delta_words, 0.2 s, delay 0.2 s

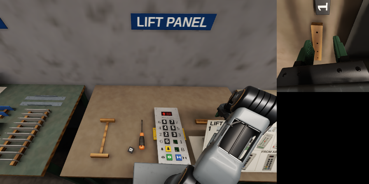R 533 682 420, -1 100 0, 20 0 -98, 46. Base. Camera 758, 0 72 70, 100 0 0

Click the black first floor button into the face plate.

R right 59 down 2 near 1 cw 14 tipright 1 B500500500
